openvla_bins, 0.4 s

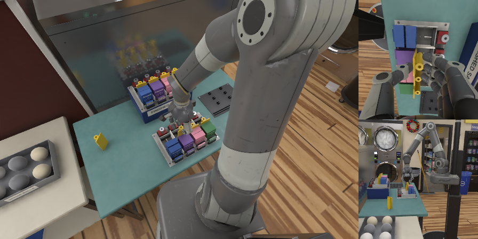R 11 34 820, 1 57 82, -50 -71 50, 24, tips 0 -24 176, 30 18 177, 0 23 179, -30 18 178. Base. Head -14 56. Camera 1704, 0 -56 -83

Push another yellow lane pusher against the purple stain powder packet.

128 131 132 128 128 128 15 128 128 128 128 128 128 128 128 128 128 128 128 128 128 128 128 128
